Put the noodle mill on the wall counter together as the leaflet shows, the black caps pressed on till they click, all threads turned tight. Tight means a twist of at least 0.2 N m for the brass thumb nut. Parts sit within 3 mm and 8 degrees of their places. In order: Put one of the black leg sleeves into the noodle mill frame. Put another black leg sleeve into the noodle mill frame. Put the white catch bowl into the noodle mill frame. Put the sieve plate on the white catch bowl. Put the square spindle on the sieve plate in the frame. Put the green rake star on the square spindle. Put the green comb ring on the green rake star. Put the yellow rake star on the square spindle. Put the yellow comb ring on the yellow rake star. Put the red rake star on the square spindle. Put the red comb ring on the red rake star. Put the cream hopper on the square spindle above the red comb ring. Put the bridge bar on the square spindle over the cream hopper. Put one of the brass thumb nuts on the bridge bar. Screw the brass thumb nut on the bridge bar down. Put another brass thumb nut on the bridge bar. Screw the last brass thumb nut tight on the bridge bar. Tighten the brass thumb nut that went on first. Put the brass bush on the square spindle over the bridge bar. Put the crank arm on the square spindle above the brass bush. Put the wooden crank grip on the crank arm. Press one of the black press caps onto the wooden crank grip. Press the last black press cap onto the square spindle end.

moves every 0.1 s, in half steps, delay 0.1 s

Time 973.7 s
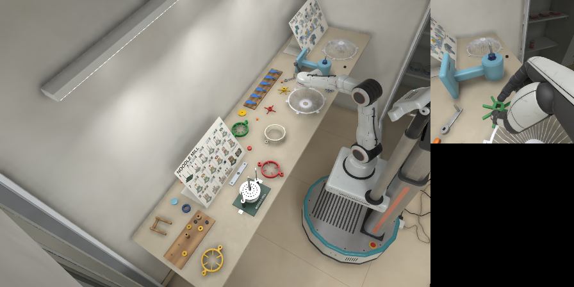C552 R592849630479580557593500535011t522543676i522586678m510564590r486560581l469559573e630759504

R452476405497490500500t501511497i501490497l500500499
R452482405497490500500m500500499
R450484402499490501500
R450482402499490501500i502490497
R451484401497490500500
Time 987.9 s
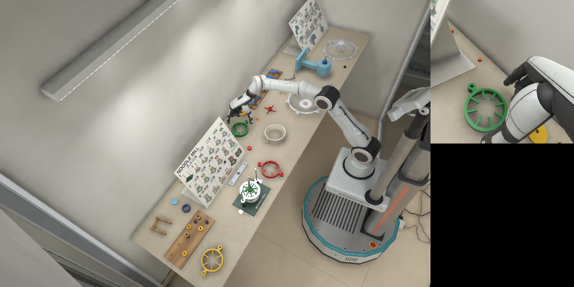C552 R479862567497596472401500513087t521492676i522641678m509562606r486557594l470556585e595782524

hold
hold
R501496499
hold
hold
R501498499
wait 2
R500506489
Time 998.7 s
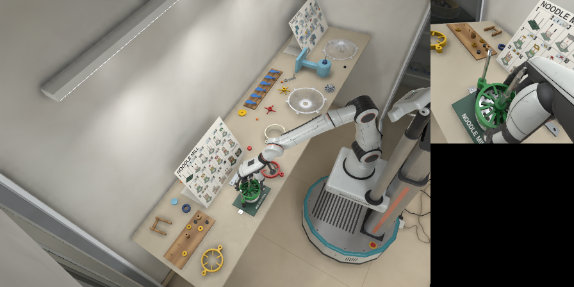C552 R490854443498596472400500507077t521501676i521635678m509564590r486560580l469559572e620759480

Rm500499510r500498509l501498505
Rm500500508l502497505
Rr500499507l501499506
Rm500500503r500500503
Rr500500502l500501504
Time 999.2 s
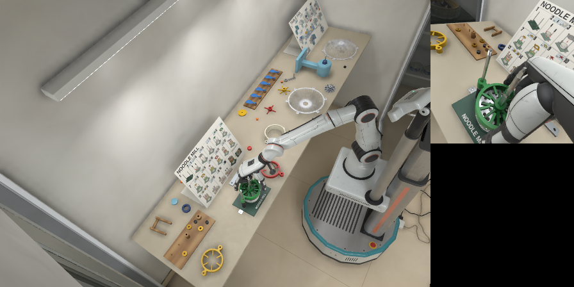C552 R490854443498596472400500507086t521493676i521639678m509562604r486557591l470555581e620759480

Rr500500501
R501496501
R501482501
R503462503
R504436501
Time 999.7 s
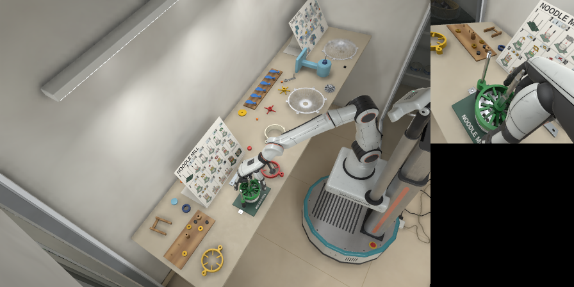C552 R490851443498596472400500507086t521493676i521639678m509562605r486557594l470556585e620759480

R501418501
R501408501
R501410501
R503406506
R507414515500500500500t500504500i500496500
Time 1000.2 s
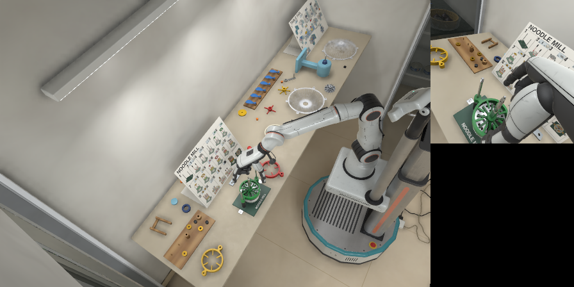C552 R490829443498596472400500508086t521493676i521639678m509562605r486557594l470556585e625758481

R520448549500502500500t500509500i500491500
R532484583t500513500i500487500
R538508600497502500500t500512500i500488500
R541516605497502500500t500512500i500487500
R541520605499504499500t500512500i500487500
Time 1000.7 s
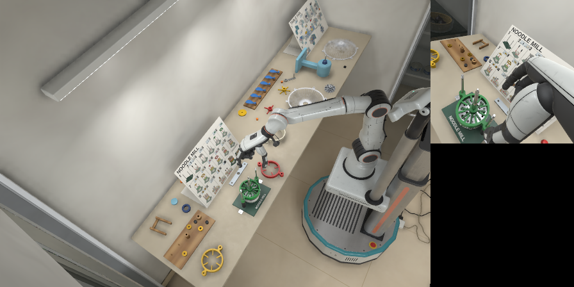C552 R496821461497596471400499509064t522508677i522624678m509562605r486557594l470556585e633757484

R539518607499504499500t500511500i500488500
R539516604t500510500i500488500
R539514607499504499500t500510500i500488500
R541512605t500509500i500489500
R541514605501504499500t500509500i500495500
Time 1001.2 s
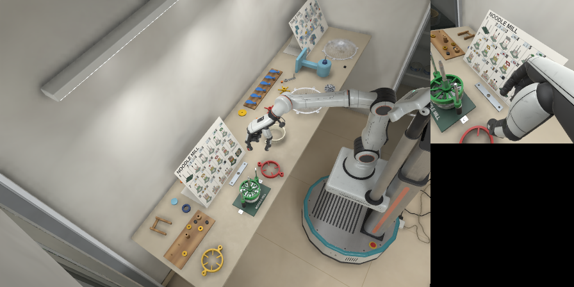C552 R506826490495595468401499513037t522525677i522604678m509562605r486557594l470556585e641756485

R539514607501504499500t500501500i500498500
R539514604t500509499i501488498m500500497r500500498l501500498
R539514607499504499500t500503500i500498500m499500500r499500500l501500500
R539514604t500507499i500495499r500500499l500500499
R539514604501504499500t500500501i499505501m500500502r500500501l500500501
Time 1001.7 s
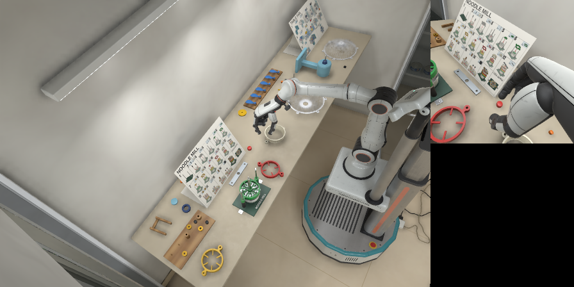C552 R516829519494594467401499516023t522534676i522595677m509561604r486557593l470556584e641756486

R539516604501504499500
R538516602500504497500
R538514602499504499500t500499500
R539514604
R541514605500504500500
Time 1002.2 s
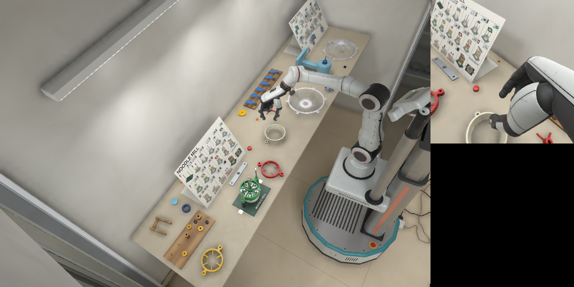C552 R526833547493594467402499519025t521534677i522599678m509562605r486557594l470556585e635757494

R538514602
R538514600500504500500
R538518600
R541520602499504499500
R539522601
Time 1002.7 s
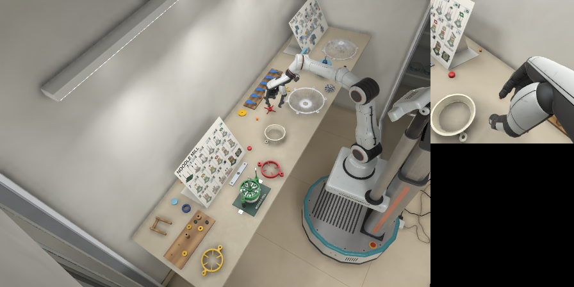C552 R535838576491594466402499522025t521533677i522599678m509562605r486557594l470556585e629760508

R538524602500504500500
R538528600500504500500
R538530597500504500500
R538534597500504500500
R536534595500504500500
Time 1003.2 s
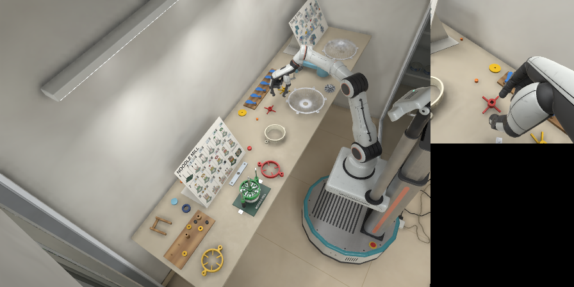C552 R545845604490593465403500525025t521533677i522599678m509562605r486557594l470556585e625770528

R538536597500504500500
R536534595501504501500
R538536597501504501500
R535534591500504500500
R530528579500504500500
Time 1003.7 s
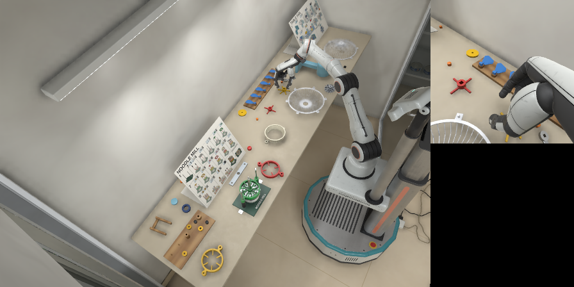C552 R555855631489593464404500528025t521533677i522599678m509562605r486557594l470556585e625788550

R524524567
R518518553501502501500
R514514541
R509508525501502499500
R504502510
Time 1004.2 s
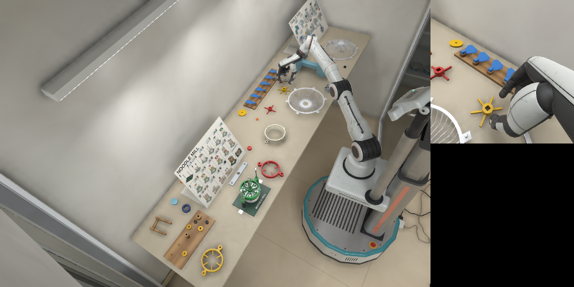C552 R560861648488592464405500530025t521533677i522599678m509562605r486557594l470556585e625813565

hold
hold
hold
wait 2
R498498493
R497498492
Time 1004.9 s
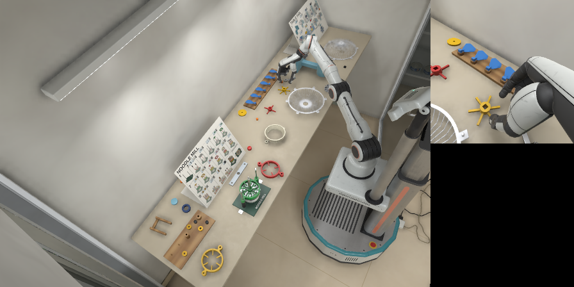C552 R560861649489593464405500531025t521533677i522599678m509562605r486557594l470556585e625818567

R498496493
hold
hold
hold
R498506487
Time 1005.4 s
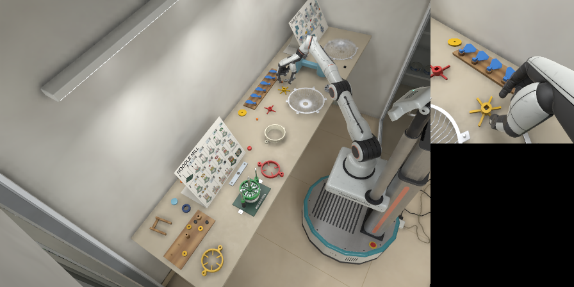C552 R560861648489593464405500530025t521533677i522599678m509562605r486557594l470556585e625815566

R494516478
R491524469500500503500
R491530469
R495528479
R498522487
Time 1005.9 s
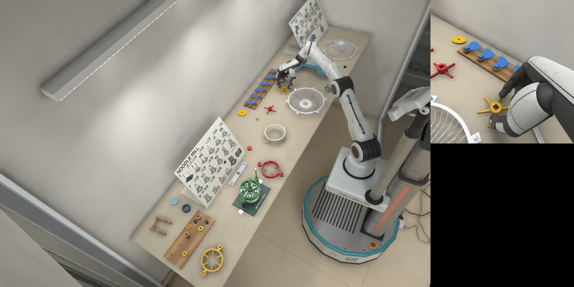C552 R558868642488592463405499530025t521533677i522599678m509562605r486557594l470556585e625804561

R501512496
hold
Rt499500500
Rt499503500i500497500
Rt499506500i500495500
hold
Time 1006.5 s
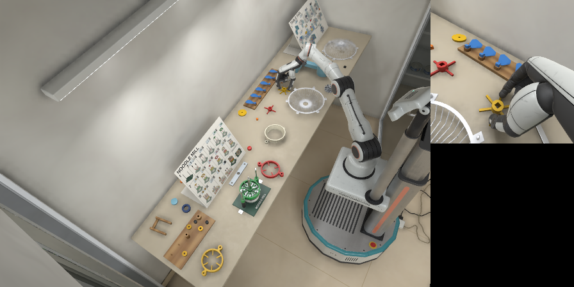C552 R558870641488592464405499531025t522534677i522598678m509562605r486557594l470556585e625802560

Rt499505500i499495500
Rt500505500i500495500
Rt500505500i500495500
Rt500505500i501494500
Rt499501500i500494500
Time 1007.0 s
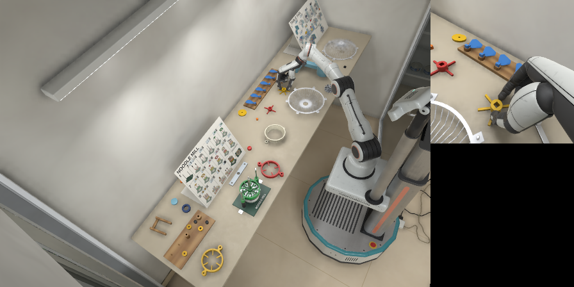C552 R558870641488592464405499531013t522542677i522591678m509561605r486557594l470556585e625802560

Rt499499500i500494500
Rt500504499i500496499
Rt501510497i501493497m500500496r500500496l500500497
Rt501515496i501491496m500499495l501500496
Rm500500495r500500496l501501496
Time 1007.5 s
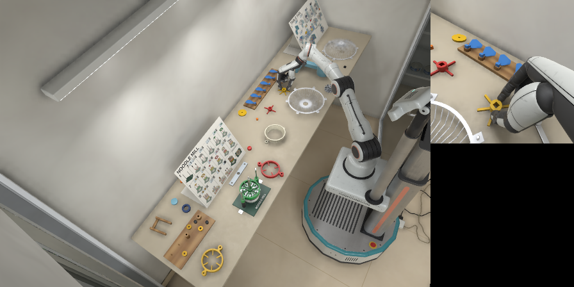C552 R558870641488592464405499531010t522543677i522586678m509562605r486557593l470556584e625802560

Ri501490497m500500495r500500496l501501496
Rm500500495r500500496
Rm500500496r500501496l501501497
Rm500500496r500501496l500501497
R501496496m500500496r500501496l500501497
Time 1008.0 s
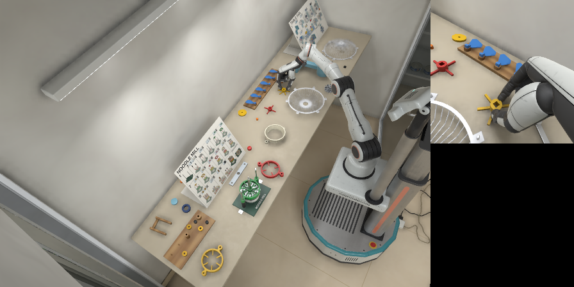C552 R558870641488592464405499531008t522545676i522587678m509562596r486557586l470557578e625802560

R500484497
R500468497t500510498i501491498m500501496r499501497l500501497
R500448497t500506499i501495499
R500438497501500499500t500504499i501495499m500501499r499502499l500501499
R501442499m500500501r500502501l501500501
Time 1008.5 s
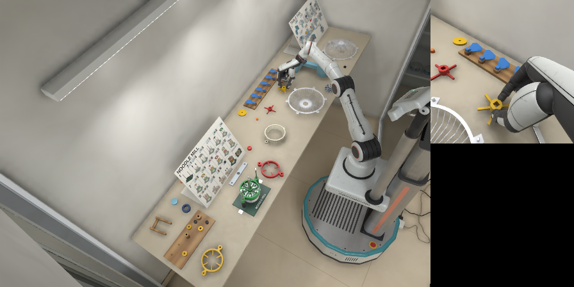C552 R558865641488592464405499531009t522545677i522587678m510563591r486559581l469559573e625801559

R500458497t501506499m500500502l501499502
R500478497r500500501
Rt501505499m500500502r500500501
hold
hold
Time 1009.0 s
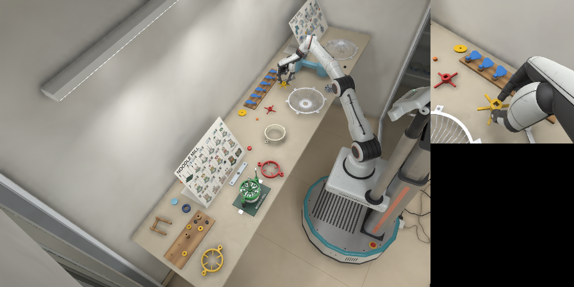C552 R558856641488593464405500531009t522545677i522588678m510563592r486560582l469558575e625801559

Rl500500501 B500501500
B500507500
R501496496 B501518500
B502531500
B503542500
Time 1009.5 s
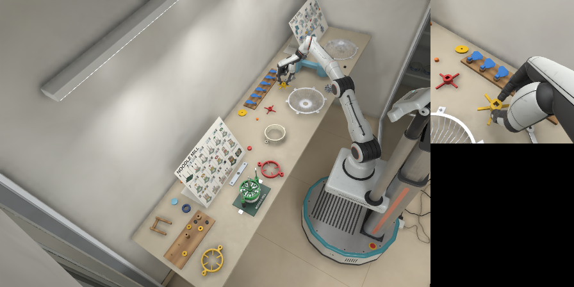C552 R556856639488592464405500531009t522544677i522588678m510563593r486560583l469558576e623800556

B503551499
B503558499
B503561500
R501498499 B504563500
B504561500
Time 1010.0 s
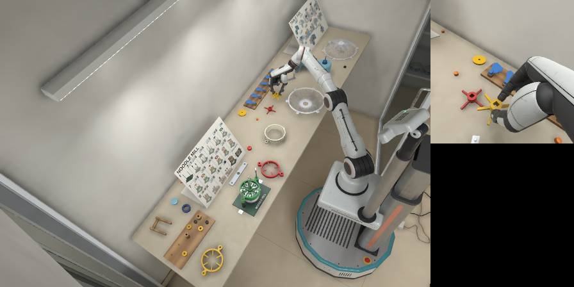C552 R541856614488593464405500531009t522544677i522588678m510563593r486560583l469558576e608800532

B503558500
B502550500
B502540500
B502529500
B501517500
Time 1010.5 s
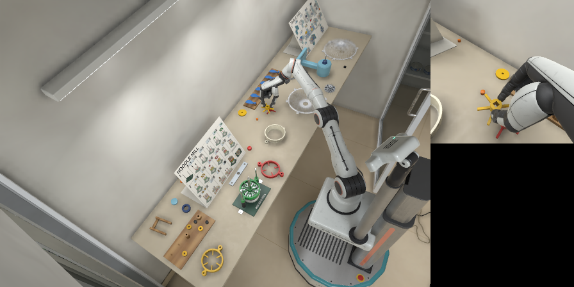C552 R524855590488593465405500531009t522544677i522588678m510563593r486560583l469558576e592800508

hold
hold
hold
hold
hold
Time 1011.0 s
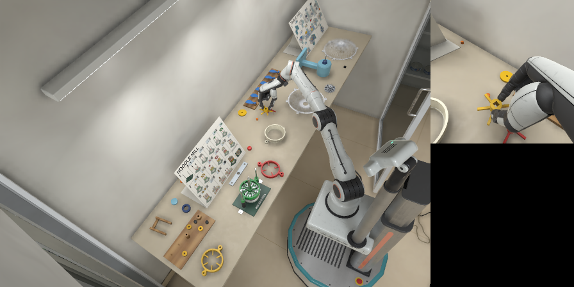C552 R522856587488593464405500531009t522544677i522588678m510563593r486560583l469558576e590801504

hold
hold
R497492483
R492486465500498500500
R487478444t500506498
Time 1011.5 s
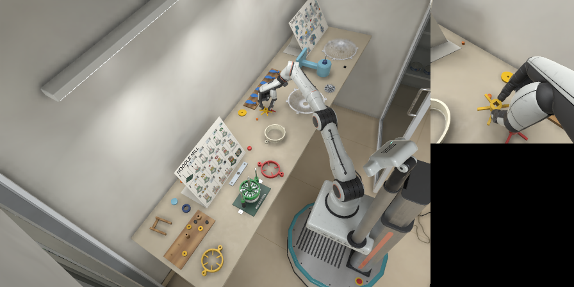C552 R522855585488593464405500531009t522544677i522588678m510563593r486560583l469558576e590799503

R484474427500496500500l501500500
R481468413500494500500
R478466404500494500500t501507499i501493498m499500499r500500499l501500499
R476466400500494500500i501492498m499501498r500501498l500501498
R478466401t501509498i501491497m500501497r499501497
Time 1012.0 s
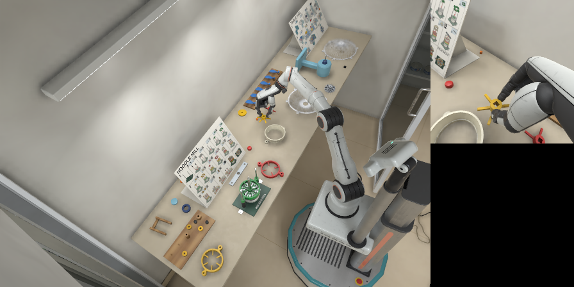C552 R517848563489593464404499527009t522545677i522587678m509563593r486560583l470558575e590780487

R477466403499494499500t501510497i501490497l500501498
R476464400499494499500t501512497i501489497
R478464401499494499500t501511497m500500499r500501499
R478464404500494500500
R477466403499494501500
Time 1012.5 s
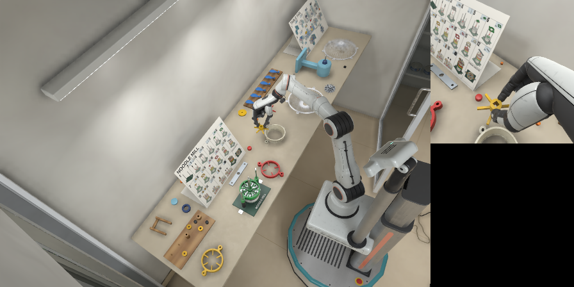C552 R511840536491593464403500522009t522545677i522587678m510564590r486561580l469559573e592765467

R478466401497494500500
R478464401497494500500
R477464403499494499500
R478466404499494499500
R477466403499494501500
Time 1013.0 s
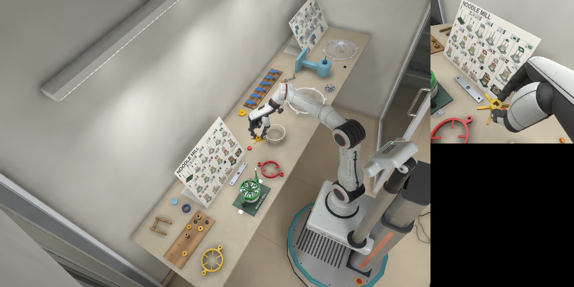C552 R505831509493593463402500518009t522545676i522587678m510564589r486561580l469559573e597758448

R478466404499494501500
R477466403
R477466403497496500500
R478466404497494500500
R478464404499494501500
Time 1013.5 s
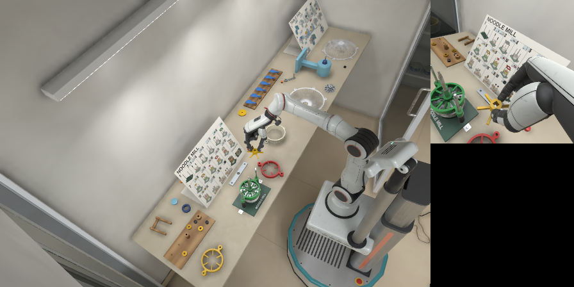C552 R499822483495593463401500513009t522545676i522587678m510564589r486561580l469559573e605756433

R478464401499494501500
R478466404499494501500
R477468406
R480472414497496500500
R484478427497496500500
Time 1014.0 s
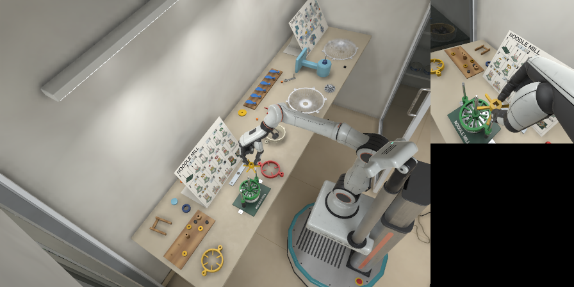C552 R494814456497593463400500508009t522545676i522587678m510564589r486561580l469559573e614756426

R489496454
R495514479499498501500
R498514493
Rt500507498i501492498r500500499l500500499
Rt500504499i501495499r500499500l501500500
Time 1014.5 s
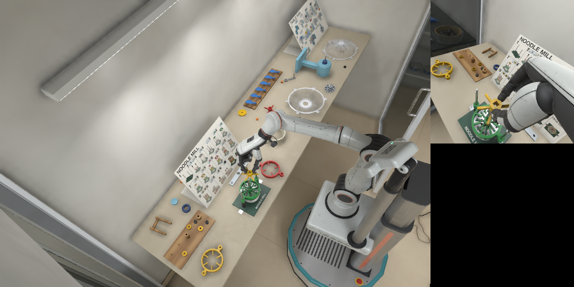C552 R492814447498593462400500506009t522545676i522587678m510564589r486561580l469559573e617756425

Rm500500502r500499502l501499501
Rm500499503l501499502
Rr500499502l501499502
R503500503
R503500506
R503500506m500500502r500500501l501500501
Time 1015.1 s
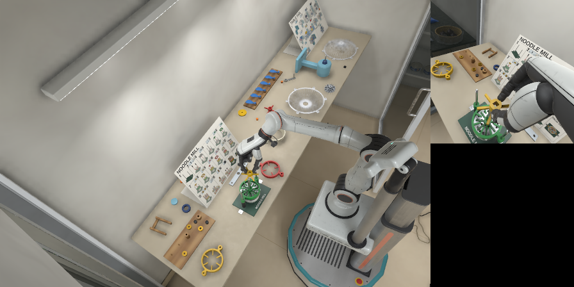C552 R492814447497592462400500506009t522545677i522587678m510562592r486559582l469558575e617756425

hold
hold
R497502494499496501500
R493504487499490504500
R491508486499490504500
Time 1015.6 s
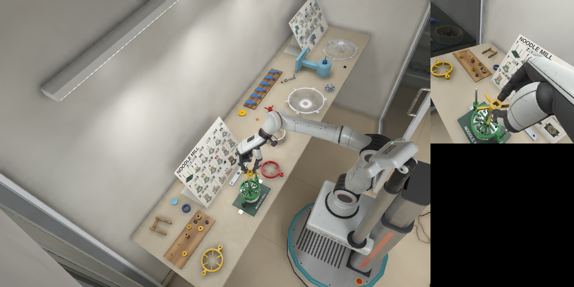C552 R492815447497592462400499505009t522545677i522587678m510562594r486560583l470558575e616756425

R494510489499492504500t500505499
R497514494m499500499
R500516500
R500516500
R501518501m500500501
